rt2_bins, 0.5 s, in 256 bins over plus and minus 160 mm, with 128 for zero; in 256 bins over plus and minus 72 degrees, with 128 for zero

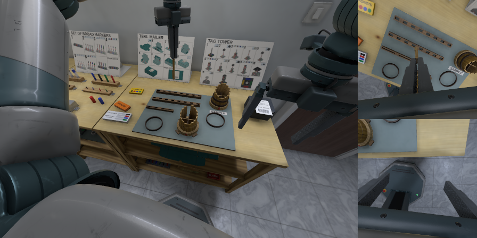R 399 -130 245, 0 0 -100, 0 -100 0, 128. L 664 272 292, 1 0 -100, 69 -72 0, 4. Base. Camera 127 29 521, 60 24 -76, 37 -93 0

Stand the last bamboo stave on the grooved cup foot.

0 128 128 128 128 128 128 0 74 75 128 128 128 17 254 128 128 128
